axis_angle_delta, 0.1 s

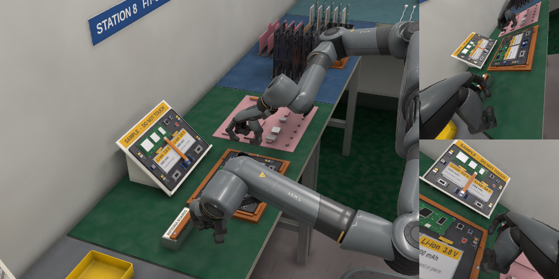R 550 -6 52, 2 5 -100, 97 -23 1, 18, tips 18 23 108, 26 70 109, 6 43 74, -13 40 66. L 501 428 76, 0 -1 -100, -70 71 -1, 9, tips 17 -28 107, 26 -64 109, 6 -44 74, -13 -40 66. Base. Camera 184 1219 869, 31 -79 -53, -94 -34 -5

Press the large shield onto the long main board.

right position: -2.7 -5.8 0.0; rotation: 0.98 0.21 0.01 1.8; gripper: 1.8; thumb: 0.0 0.0 0.0; index: 0.0 0.0 0.0; middle: 0.0 0.0 0.0; ring: 0.0 0.0 0.0
left position: 0.0 0.0 0.0; gripper: 1.0; thumb: 0.0 0.0 0.0; index: 0.0 0.0 0.0; middle: 0.0 0.0 0.0; ring: 0.0 0.0 0.0
base: 0.0 0.0 0.0
